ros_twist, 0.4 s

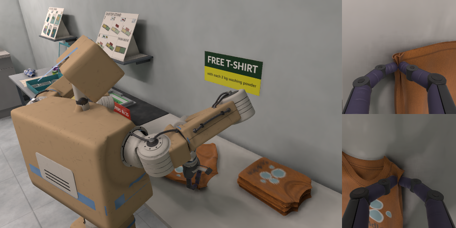R 314 -235 832, 29 0 -96, -96 0 -29, 0, tips 0 -9 144, 0 6 143. L 314 196 832, 29 0 -96, 96 0 29, 0, tips 0 7 144, 0 -9 144. Base. Camera -428 -670 1579, 72 53 -44, 57 -82 -5

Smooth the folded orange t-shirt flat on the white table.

right_twist: {linear: {x: -0.041, y: 0.000, z: -0.016}, angular: {x: 0.00, y: 0.03, z: 0.00}}
right_gripper: {position: 0.000}
right_thumb: {thumb_x: 0.000, thumb_y: 0.000, thumb_z: 0.000}
right_index: {index_x: 0.000, index_y: 0.000, index_z: 0.000}
left_twist: {linear: {x: -0.039, y: 0.000, z: -0.017}, angular: {x: 0.02, y: 0.02, z: 0.00}}
left_gripper: {position: 0.000}
left_thumb: {thumb_x: 0.000, thumb_y: 0.000, thumb_z: 0.000}
left_index: {index_x: 0.000, index_y: 0.000, index_z: 0.000}
cmd_vel: {linear: {x: 0.000, y: 0.000}, angular: {z: 0.000}}
